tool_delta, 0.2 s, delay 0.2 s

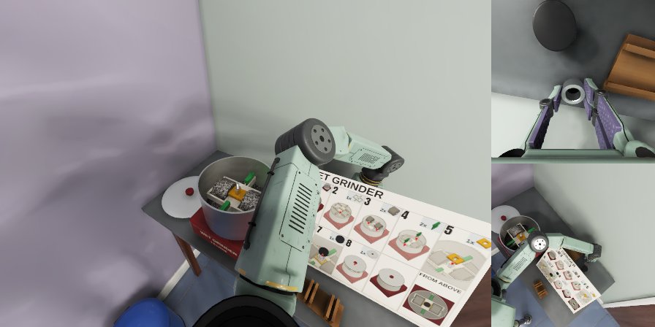R 451 557 446, 4 99 13, -95 0 30, 36. Base. Camera 581, 0 62 78, 100 0 0

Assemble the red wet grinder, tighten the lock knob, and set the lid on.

R499527438498500488464 B500500500
